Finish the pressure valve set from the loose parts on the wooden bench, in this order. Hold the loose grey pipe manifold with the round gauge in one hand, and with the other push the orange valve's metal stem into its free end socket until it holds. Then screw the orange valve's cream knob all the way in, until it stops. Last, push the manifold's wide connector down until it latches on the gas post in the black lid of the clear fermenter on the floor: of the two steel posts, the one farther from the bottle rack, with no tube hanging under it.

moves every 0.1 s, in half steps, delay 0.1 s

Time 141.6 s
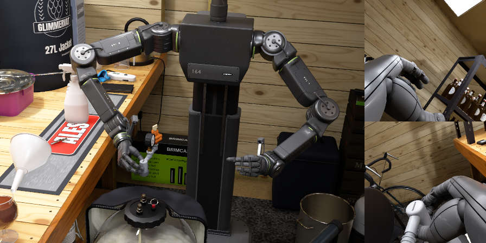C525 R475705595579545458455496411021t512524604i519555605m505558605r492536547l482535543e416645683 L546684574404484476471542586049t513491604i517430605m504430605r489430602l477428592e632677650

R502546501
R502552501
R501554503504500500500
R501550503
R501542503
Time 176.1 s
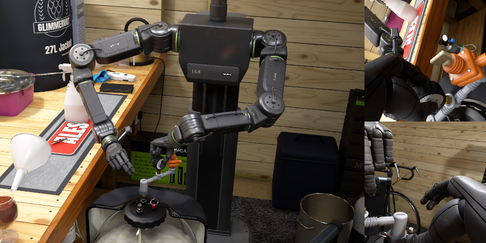C525 R465713602560567456495448415046t513511604i520569605m506569605r492534555l482532550e414646687 L488706604473596488564509424014t512474603i519448605m504448605r491464547l482465543e577664626

R517526482536500492500r500500501 L502512501
R517526482536500492500e515488454 L501514503
R517526482536500492500l500499500e517490455 L501514503
R515524481536500492500e520486449 L503514504
R516524483533500493500 L504510502
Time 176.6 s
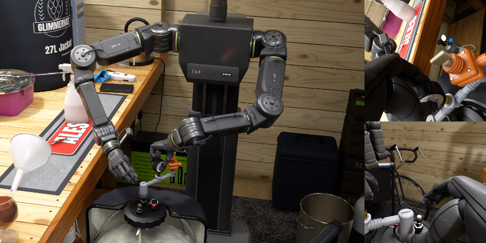C525 R468718598564571471493468405046t513510604i520568605m506569605r492534556l482533550e416645681 L487709604473596488564509424014t512474603i519448605m504448605r491464547l482465543e576665626

R514520487529500493500
R512514490522500496500
R507508495515500497500
Lt503465482i497520491
R503500499
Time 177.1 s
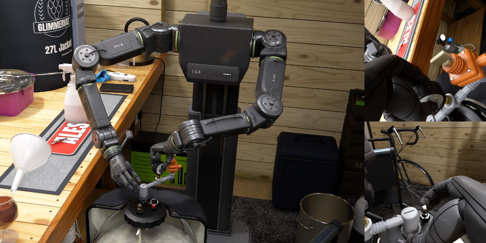C525 R470722596567572485492487401046t513510604i520568605m506569605r492534556l482532550e420642673 L488711604473596488564509424014t512474603i519448605m504448605r491464547l482465543e576666627

hold
Lt505464480
hold
hold
hold
